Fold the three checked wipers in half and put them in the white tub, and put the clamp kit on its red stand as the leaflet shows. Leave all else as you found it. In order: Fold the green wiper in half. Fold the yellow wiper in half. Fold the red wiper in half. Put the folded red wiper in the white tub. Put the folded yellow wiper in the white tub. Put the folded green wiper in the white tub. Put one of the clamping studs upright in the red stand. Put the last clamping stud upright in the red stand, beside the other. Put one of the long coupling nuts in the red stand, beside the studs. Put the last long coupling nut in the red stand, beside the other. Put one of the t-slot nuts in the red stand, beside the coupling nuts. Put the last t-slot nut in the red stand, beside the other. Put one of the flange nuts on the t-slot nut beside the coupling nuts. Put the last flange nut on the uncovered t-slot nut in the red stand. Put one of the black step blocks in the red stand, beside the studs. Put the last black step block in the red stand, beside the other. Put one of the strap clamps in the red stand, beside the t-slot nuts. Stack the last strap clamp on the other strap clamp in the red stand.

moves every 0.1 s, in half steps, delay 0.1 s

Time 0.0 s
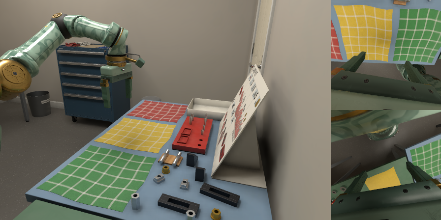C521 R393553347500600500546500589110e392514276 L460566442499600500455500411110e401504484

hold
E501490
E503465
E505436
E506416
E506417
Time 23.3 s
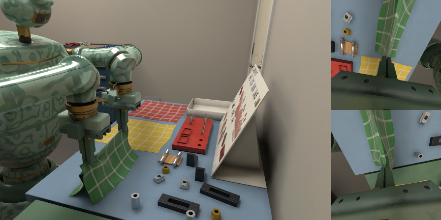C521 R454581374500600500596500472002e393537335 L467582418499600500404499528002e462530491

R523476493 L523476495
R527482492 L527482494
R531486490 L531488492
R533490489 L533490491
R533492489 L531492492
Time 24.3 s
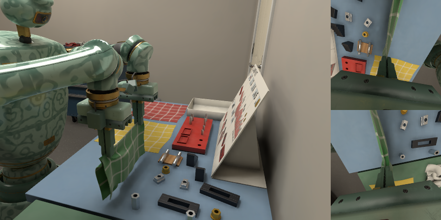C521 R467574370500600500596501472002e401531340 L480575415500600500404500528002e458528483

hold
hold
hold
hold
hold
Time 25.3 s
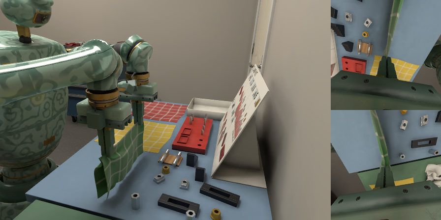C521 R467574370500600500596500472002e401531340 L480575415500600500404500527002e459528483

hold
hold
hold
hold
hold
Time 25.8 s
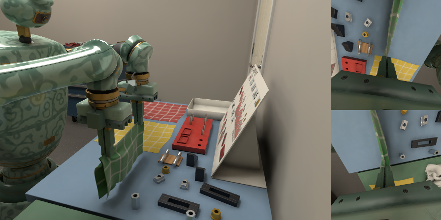C521 R467574370500600500596500472002e401531340 L480575415500600500404500527002e459528483

hold
R497514505497500496500 L495512505499502496500
R491528509497500490500 L491528507499502492500
R486530512497500490500 L485532508499500492500
R479528511497500492500 L481528509497500492500
R475526510497500492500 L475526510497500492500
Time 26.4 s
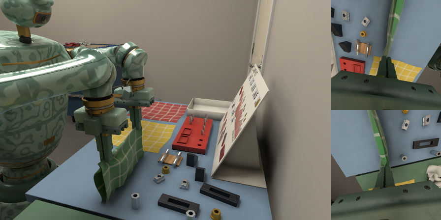C521 R465579371505600498596494472002e399534338 L478580416505600499404505528002e460530487

R473526510499500490500 L473526510497500492500
R469526510499500490500 L471524508499500490500
R467526511499500490500 L467526509498500488500
R467526511497500490500 L467526511496500488500
R467526511496500488500 L469526510497500490500
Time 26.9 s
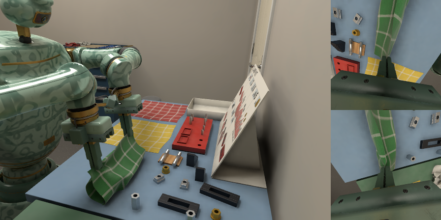C521 R458586374514599496595485472002e392540334 L471587418515599496405515528002e463533492

R469526510497500490500 L471526510497500490500
R471526508499500492500 L471524508497500490500
R473524508497500492500 L473524508499500492500
R475522508497500490500 L475522508499500492500
R477520507499500490500 L475520508497502492500
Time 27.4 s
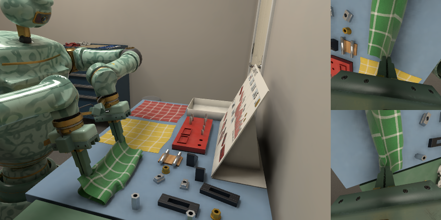C521 R450593376523597493593476472002e385544330 L464594420523597494407524527002e464535495

R477520507499500492500 L477520507497500490500
R477520507497500492500 L479520507499500492500
R477520507497500492500 L479518507499500492500
R479516507497500492500 L479516507497500492500
R480514505497500492500 L479516507497500492500
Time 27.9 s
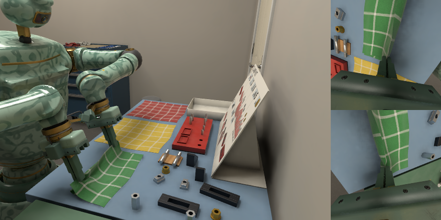C521 R445599378531595491591468473002e379548329 L458600422530595492409532527002e464536495

R482516505497500492500 L481516507497500492500
R482514505499500494500 L482514505499500494500
R485512506499500496500 L484512504499500496500
R485510506 L487510506
R486510504 L487510506
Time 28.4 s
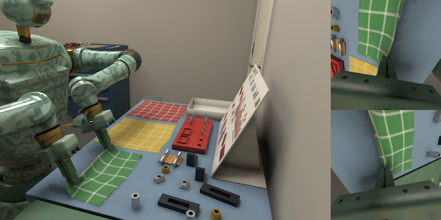C521 R440603379536593489589463473002e376550328 L453604423536593490411537527002e464537493

R488508504 L488508504
L492504501
R496500501
hold
hold
R498498500500500500510 L500498500500500500510
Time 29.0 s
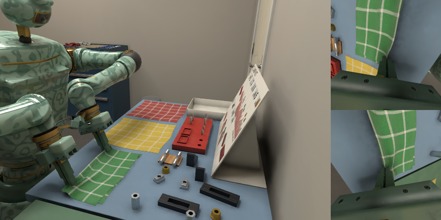C521 R438604380536593489589463473002e375551328 L451605424535593490411537527002e464538493

R498496500500498500514 L498496500500500498514
R496496501 L496494501
R496496501500500498508 L496494501500500498522
R496492503 L498494500
R498490502500500500505 L498490500500498500515
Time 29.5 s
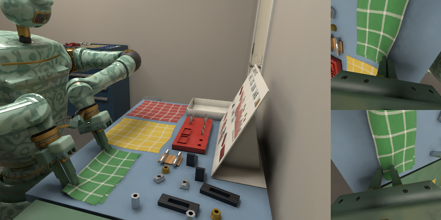C521 R438604380536593489589462474024e374550327 L451605424536593490411538527014e464537493

R498486502501500504500 L496484501501500504500
R498480500503500508504 L496480503501500508504
R498474502503500508500 L501476504501500510500
R501472504501500510507 L503472504503500510507
R507468507504500514500 L507466507504500512500
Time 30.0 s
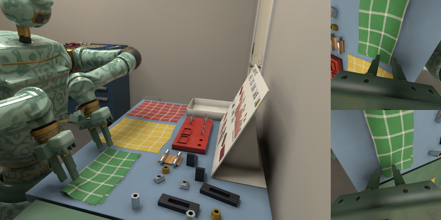C521 R437600380532594491590466473033e375548327 L450600424532594490410533527033e464534494

R512464510504500516506 L510464511504500516507
R516460512505500518500 L514460512505500518500
R516462512505500518500 L516462512506500517500
R511474508 L509476509
L503490504501500504500
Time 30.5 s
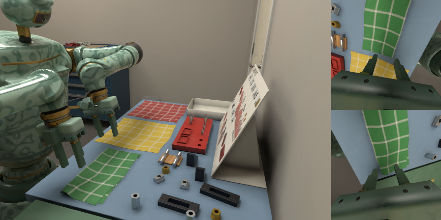C521 R441590383519598495594481472046e383543330 L454591427518598495406519528047e465530499

R498498500500500500500
hold
hold
hold
R515500532501500504500 L515500532502500502500e508508531
R531500564501500506500 L532500566503500506500e516512568
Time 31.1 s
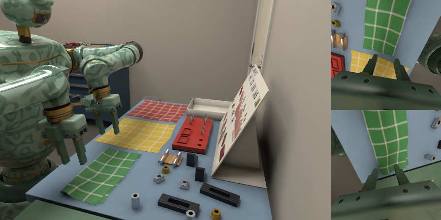C521 R441589383517598495594482472046e385543330 L454590427517598495405517528047e465529500

R540500581501500508500 L542500583501500508500e514510585
R538498579503500508500 L538500581501500508500e508508584
R535496576503500506500 L533498578503500508500e503510580
R535498576503500506500 L535498578503500508500e499510577
R539500577503500508500 L537500578503500508500e495508577
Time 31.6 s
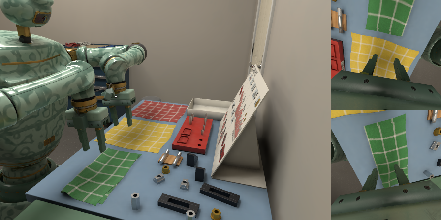C521 R450589402510599497595489472046e405543343 L463590446511599497405511528047e468532520

R539500577503500508500 L537500578503500506500e492512572
R537498578503500506500 L536498580505500505500
R535498576503500506500 L535498578503500508500
R533500574503500506500 L535500574503500508500
R530504570503500506500 L532504570503498508500
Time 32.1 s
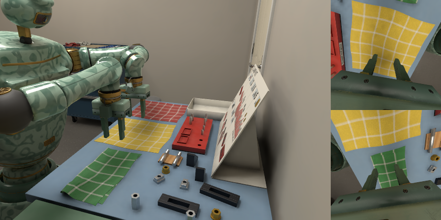C521 R460589423503600499596497472046e422543361 L473590467504600499404504529047e465535541

R527506561 L525506561
R522510553e522512553 L520510556502500500500
R517514548e517516548 L515514550
R512514543e514514542 L512514543
R508510527 L508508525
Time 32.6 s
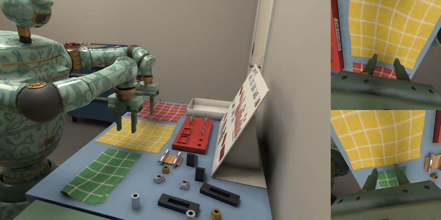C521 R467591439499600500596501472046e429544377 L480592484501600500404500528047e460538554

hold
hold
hold
hold
hold
R498520498 L498520500
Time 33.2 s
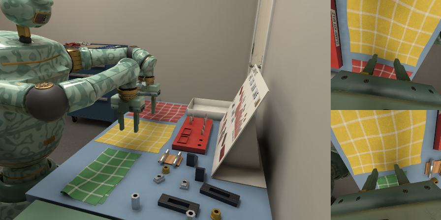C521 R468593443500600500596500472046e430545380 L481594487501600500404500528047e459539556

R496540499500498500500 L498542498
R498546498 L500548498498500502500
R497540496 L500540498
R498532498 L498534500
R496524499 L498526500
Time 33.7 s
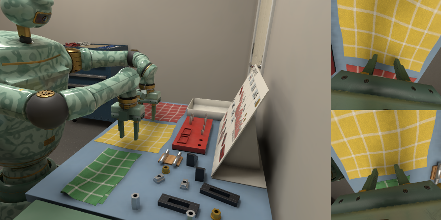C521 R468602442500600500596500472046e430550379 L481603487499600500404500528047e459544556

R498512500 L500512500
hold
hold
hold
L500500500
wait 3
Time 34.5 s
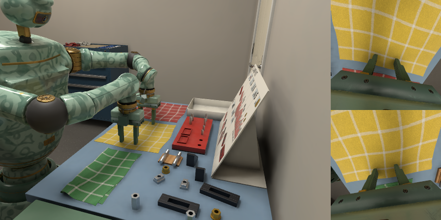C521 R467605442500600500596500472046e429553379 L481606487500600500404500528047e459546556

L498500500
R498502500 L498502500
R498504500 L498504500
R500504500 L500504500
R500504500 L500504500
R498504500 L498504500
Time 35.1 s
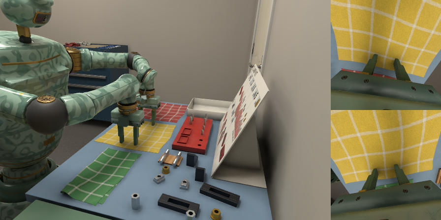C521 R467606442500600500596500472046e429553379 L481607487500600500404500528047e459547556

R498506500 L498506500500500500497
R500506500 L498506500500500500490
L500506500500500500505
L502504500500500500509
hold
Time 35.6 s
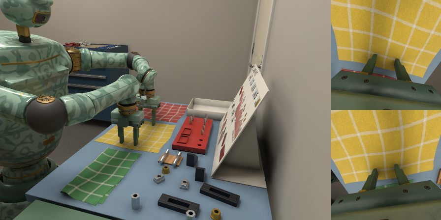C521 R467606442500600500596500472046e429553380 L481608487500600500404500528048e459547556

hold
R500506500500500500494 L498506500500500500493
R500504500
L500504500
hold
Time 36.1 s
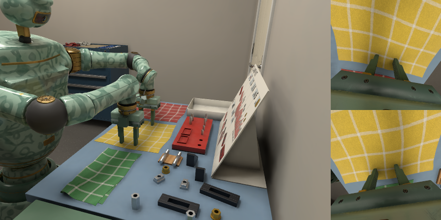C521 R467606442500600500596500472046e429553380 L481608487500600500404500528040e459547555

hold
hold
R500506500500500500494 L500506500500500500495
hold
R500504500 L500504500
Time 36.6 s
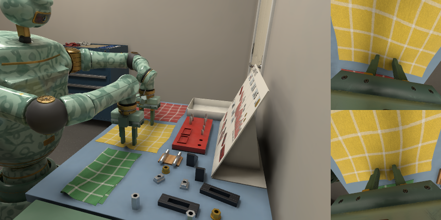C521 R467606442500600500596500472035e429553380 L481608487500600500404500528036e459547555

hold
R500506500500500500494 L500506500500500500493
hold
R500504500 L498504502
hold
R500506500500500500495 L500506500498500500495
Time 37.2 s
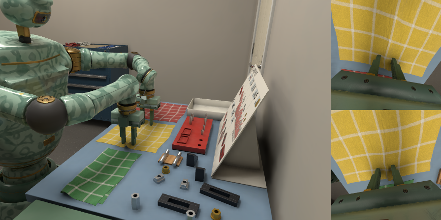C521 R467606442500600500596500472030e429553380 L481608487500600500404500528029e459547555

hold
R500504500 L500504500500500500500
hold
R500506500500500500494 L500506500500500500495
hold
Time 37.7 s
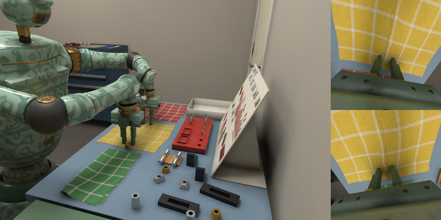C521 R467606442500600500596500472025e429553380 L481608487500600500404500528025e459547555

R500504500
L500504500
R500506500500500500494 L500504500500500500494
hold
L500506502
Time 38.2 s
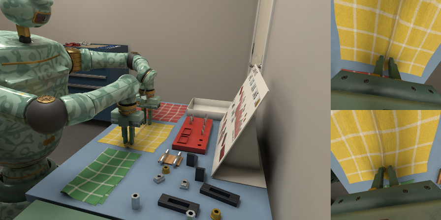C521 R467606442500600500596500472014e429553380 L481608487500600500404500528015e459547555

R500504498
R500504500500500500495 L500506500500500500494
R500506500
hold
L500504502
R500504500500500500497 L500504500500500500497
L500506500
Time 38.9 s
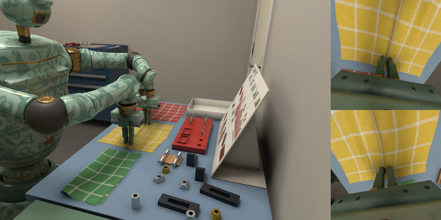C521 R467606442500600500596500472010e429553380 L481608487500600500404500528009e459547555

R498506500500500500503 L498506500500500500505
hold
R500506500500500502495 L498504500500500500495
hold
R498504498
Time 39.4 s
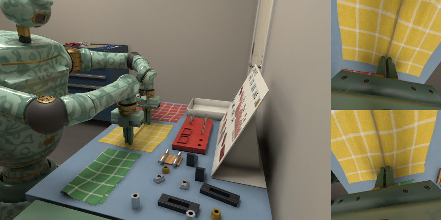C521 R467606442500600500596500472002e429553380 L481608487500600500404500528002e459547555

L500506502
hold
R498506500
R498506500498500500500 L500504502
hold
hold
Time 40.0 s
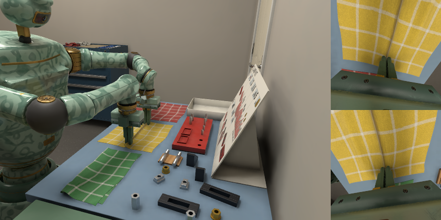C521 R467606442501600500596499472002e429553380 L481608487500600500404500528002e459547555

R500492498 L500490500
R502476498 L500476500
R504466499 L500464500
R502464500 L500464502
R502464500500500502500 L500464502
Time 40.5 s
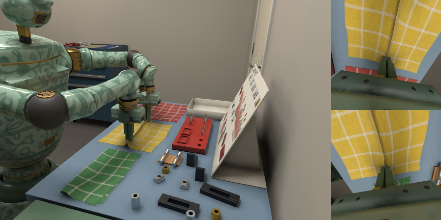C521 R468601442500600500596500472002e430550380 L481602486500600500404500528002e459545556

R504464499 L500466500
R504464499 L502464500500500502500
R506464499 L504464499
R510462499 L508464497
R512462496 L512464496
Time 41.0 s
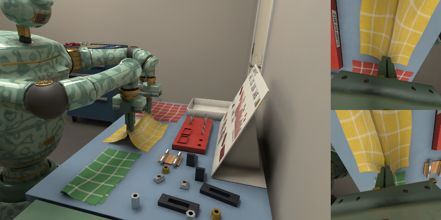C521 R470592442499600500596501472002e430544380 L482593486499600500404499528002e459539555

R514462496 L514462496
R516462496 L514460496
R516462496 L516462496
R516462496 L516462496
R518464495 L518464495
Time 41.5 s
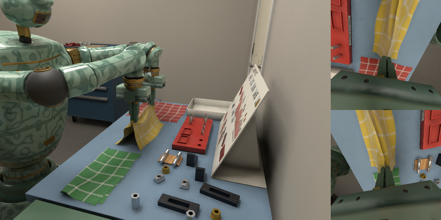C521 R474582441499600500596501472002e431536382 L487583485499600500404499528002e460534553

R521470495 L519470493
R525476492 L523476493
R527482490 L527482492
R529486490e504496516 L529486490
R531490492500500498500 L531490492500500498500
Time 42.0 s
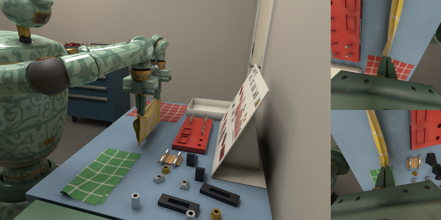C521 R480575439499600500596501472002e431530386 L493576483499600500404499528002e461530549

R529494492 L529494492
R525494492 L525494492
R517496494 L517496494
R512498496 L512498496
R504504499 L504504499
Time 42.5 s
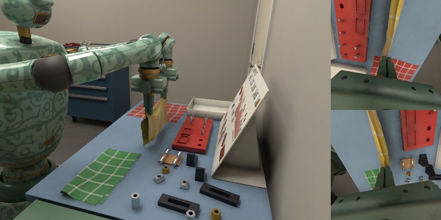C521 R487574437499600500596501472002e432529390 L500575481499600500404499528002e463530544

R498510502 L498510500
R492518503499500496500 L492518501499500496500
R488524504497500492500 L488524504497500492500
R484526504497500490500 L484526504497500490500
R479526507497500490500 L479526507497500490500
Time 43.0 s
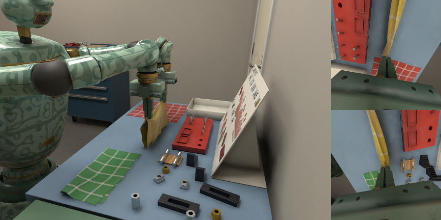C521 R486579437503600498596497472002e432532388 L499579482503600499404504528002e463532545

R475526508499500492500 L475524508497500492500
R471526508499500492500 L473524508497500492500
R469526508497500490500 L471526508497500490500
R467526509497500490500 L469526508497500490500
R467526509497500490500 L467526509497500490500
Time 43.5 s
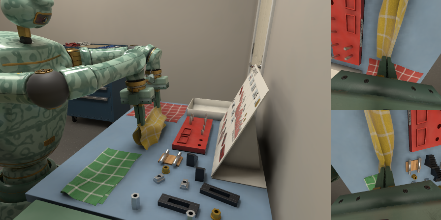C521 R479586440512599496595487473002e431537382 L492587484512599496405513528002e460537553

R467528509497500490500 L467526509498500488500
R469526508497500490500 L469526508499500490500
R471524508497500490500e497524492 L473524508497500492500
R475524508497500492500 L475524508497500492500
R475522508497500492500 L475522508497500490500
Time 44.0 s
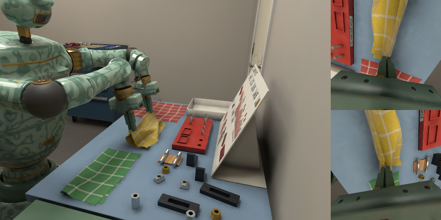C521 R471593442521597493594478473002e430543379 L484594486521598493406522527002e457541560

R475522508499500492500e497504494 L475522508497500490500
R475520506499500490500e499494496 L477520507497500492500
R477520505497500492500e500494498 L477520505499500492500
R479518505497500492500e500496502 L479518505499500492500
R479516507499500492500e500494502 L481516507499500492500
